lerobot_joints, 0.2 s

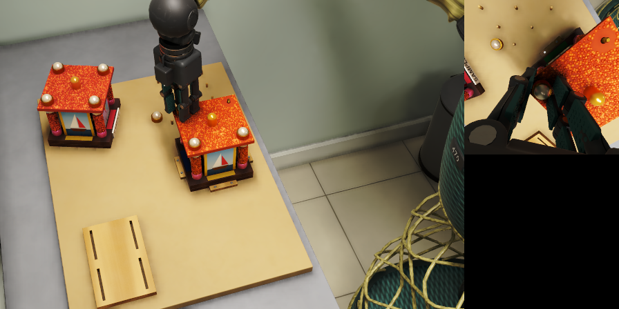R joints 121 48 58 111 -73 -76 -169, 692 -228 159, -1 0 -100, -69 73 1, 28. Torso joints 595. Camera 691 693 1077, -7 -64 -76, -99 11 0
{"j1.pos": 121.1, "j2.pos": 48.5, "j3.pos": 57.9, "j4.pos": 111.0, "j5.pos": -73.3, "j6.pos": -76.2, "j7.pos": -168.7, "grip.pos": 25, "t1.pos": 595.0}

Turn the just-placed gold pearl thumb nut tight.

{"j1.pos": 121.2, "j2.pos": 48.5, "j3.pos": 57.8, "j4.pos": 111.2, "j5.pos": -73.2, "j6.pos": -76.1, "j7.pos": -167.7, "grip.pos": 25, "t1.pos": 595.0}
